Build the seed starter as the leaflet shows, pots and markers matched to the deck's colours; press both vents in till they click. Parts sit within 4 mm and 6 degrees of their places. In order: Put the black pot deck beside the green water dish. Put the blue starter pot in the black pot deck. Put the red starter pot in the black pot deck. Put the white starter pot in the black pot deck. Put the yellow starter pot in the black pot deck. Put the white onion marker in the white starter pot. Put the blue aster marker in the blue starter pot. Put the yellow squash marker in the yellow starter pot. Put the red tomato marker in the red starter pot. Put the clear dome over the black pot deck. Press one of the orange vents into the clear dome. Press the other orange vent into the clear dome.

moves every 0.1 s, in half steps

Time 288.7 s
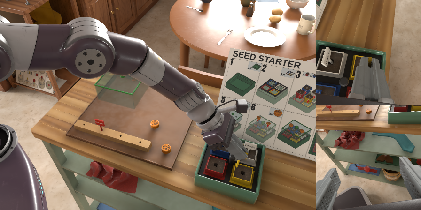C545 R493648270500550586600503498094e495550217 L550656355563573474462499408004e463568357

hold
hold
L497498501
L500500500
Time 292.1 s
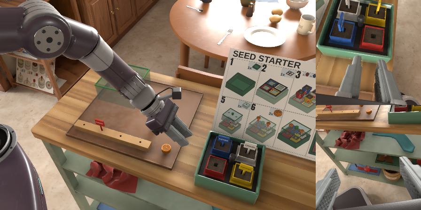C545 R493648270500550586600503498094e495550217 L511660374565572474462501408024e440563367

L403504544
L403504544498502499500
L405506545
Re500498500 L405506545e459490540
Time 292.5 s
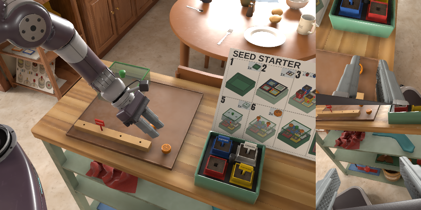C545 R493648270500550586600503498094e495550217 L490661384565571473461500408028e429561373

L406504543500500500500e457492539
L405504545e450498535
L405504545
L406506543
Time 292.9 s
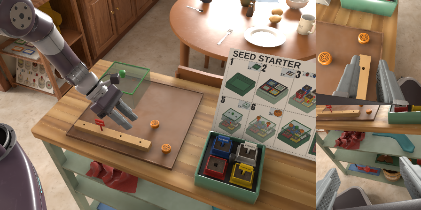C545 R493648270500550586600503498094e495550217 L470662393566570473462501408028e418560381

L406506543500500500500
L406504543
L407504544
L415504539
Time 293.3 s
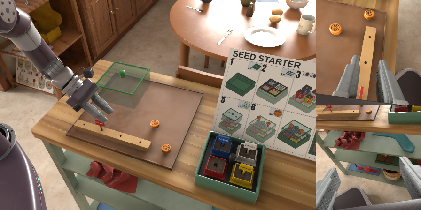C545 R493648270500550586600503498094e495550217 L450663403567569473462501408028e406562387

L432504531499502502500
L451502522
L475502510500500500500
L491500504
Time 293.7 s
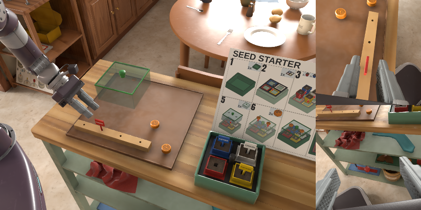C545 R493648270500550586600503498094e495550217 L439664408567569472461500408028e400564391

hold
hold
hold
hold
L509518494
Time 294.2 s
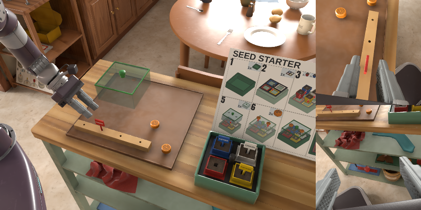C545 R493648270500550586600503498094e495550217 L439664408567569472461500408028e400564391

L519536488499502502500
L519538488
L514534492
L508530495
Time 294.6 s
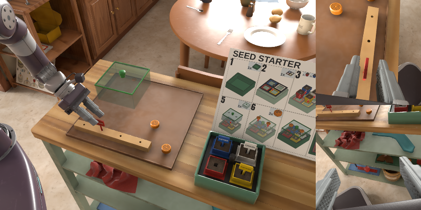C545 R493648270500550586600503498094e495550217 L443672406566570471460499408028e402570393

L505524496
L502514497
hold
hold
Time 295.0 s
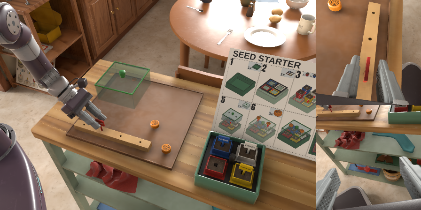C545 R493648270500550586600503498094e495550217 L443675405566570471460500408028e403573394

L498498499500500500472
hold
hold
hold
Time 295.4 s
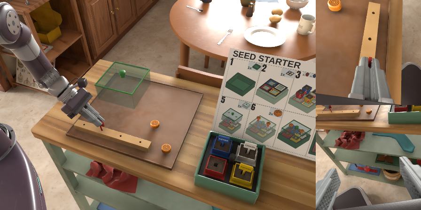C545 R493648270500550586600503498094e495550217 L443675405566570471460499408004e403573394

hold
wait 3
L501500498
hold
hold
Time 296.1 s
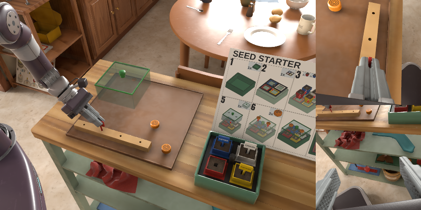C545 R493648270500550586600503498094e495550217 L444675405566570471460500408004e403573393

L499476497
L499450497
L508430495e503450469
Re499500502 L519426488e510444464
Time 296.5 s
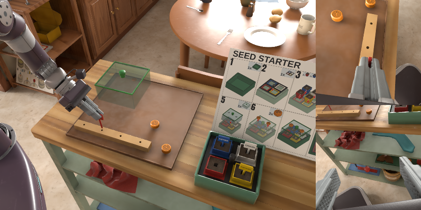C545 R493648270500550586600503498094e496550217 L445664405566570472461500408004e403565389

L545442476
L573464465500500500500
L590482457
L594492454
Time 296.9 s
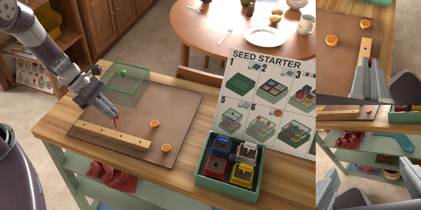C545 R493648270500550586600503498094e495550217 L461658397565571472461500408004e412557382

L595494453
L592494453501500498500
L592496453
L594496454500498500500
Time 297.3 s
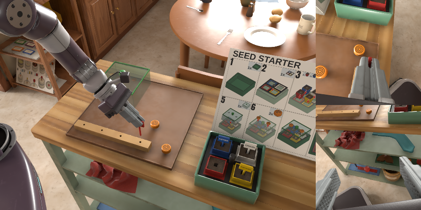C545 R493648270500550586600503498094e495550217 L482657386564571472461500408004e423556375

L595494453500498500500
L595494453
L592494453
L593494456501500498500
